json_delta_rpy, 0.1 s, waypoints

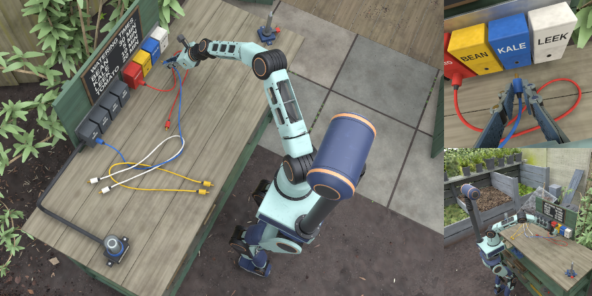R 735 -294 87, 66 4 -75, 6 -100 0, 18. Base. Camera 65 707 1777, 15 -40 -90, -89 -46 6

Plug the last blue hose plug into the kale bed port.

{"arm": {"position": {"x": 8.0, "y": -3.1, "z": 2.0}, "grip": 0.00}, "base": {"forward": -0.2, "left": -0.1, "turn_left": 0.0}}
